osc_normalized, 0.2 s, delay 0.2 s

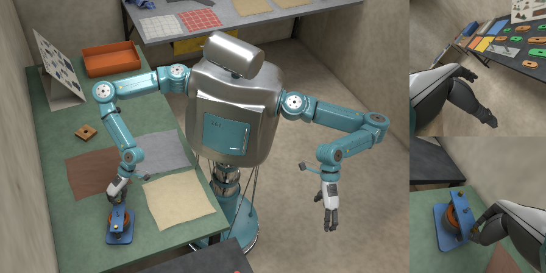R 471 -344 116, 1 0 -100, 86 -52 0, 7, tips 15 31 125, 16 61 126, 6 45 69. L 400 430 332, 0 0 -100, -88 -47 0, 96, tips 15 12 123, 21 -106 124, 4 -106 125. Base. Camera 1245 240 1512, -65 -19 -73, -32 95 3

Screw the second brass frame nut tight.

[0.000, 0.000, 0.000, 0.000, 0.000, 0.000, 1.00, -0.022, 0.026, -0.004, 0.015, -0.029, -0.004, 0.000, 0.000, 0.000, 0.000, 0.000, 0.000, 0.000, 0.000, 0.000, -1.00, 0.000, 0.000, 0.000, 0.000, 0.000, 0.000, 0.000, 0.000, 0.000, 0.000, 0.000, 0.000]
